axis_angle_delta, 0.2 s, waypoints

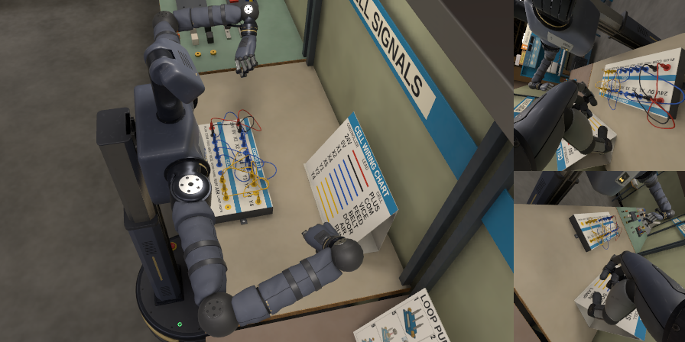R 387 -391 291, 24 12 -96, -40 92 1, 13, tips 18 27 107, 18 67 107, 7 43 74, -10 40 66, -22 39 60. L 347 379 277, 27 -35 -90, 64 76 -11, 25, tips 16 -19 106, 16 -75 107, 6 -43 74, -10 -41 66, -21 -39 60. Base. Camera 96 -918 1385, 13 60 -79, 98 -20 1

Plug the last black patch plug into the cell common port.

right position: 0.0 -0.1 0.0; rotation: 0.54 0.08 0.84 0.7; thumb: 0.0 0.0 0.0; index: 0.0 0.1 0.0; middle: 0.0 0.0 0.0; ring: 0.0 0.0 0.0; little: 0.0 0.0 0.0
left position: 3.9 1.0 1.5; rotation: 0.43 0.26 0.86 19.5; gripper: 2.6; thumb: 0.0 0.1 0.1; index: 0.0 -0.1 0.0; middle: 0.0 0.0 0.0; little: 0.0 0.0 0.0
base: 0.0 0.0 -0.1
